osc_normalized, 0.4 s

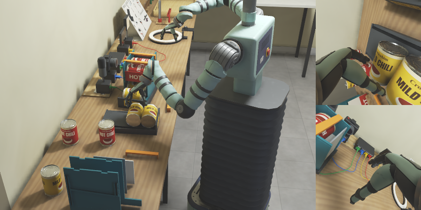R 528 -205 272, 0 0 -100, 100 0 0, 81, tips 13 -10 103, 18 89 104, 3 90 105. L 442 312 127, -32 45 -83, -91 -38 14, 76, tips 13 6 105, 17 -81 107, 4 -84 106. Base. Camera -468 1732 1177, 41 -74 -53, -88 -48 -1

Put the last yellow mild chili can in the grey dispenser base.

[0.001, -0.002, -0.001, 0.000, 0.000, 0.000, -1.00, 0.000, 0.000, 0.000, 0.000, 0.000, 0.000, 0.000, 0.000, 0.000, -0.014, 0.302, 0.098, -0.060, -0.337, 0.289, -1.00, -0.001, 0.024, -0.009, -0.003, -0.033, -0.007, -0.006, -0.030, 0.000, 0.000, 0.000, 0.000]
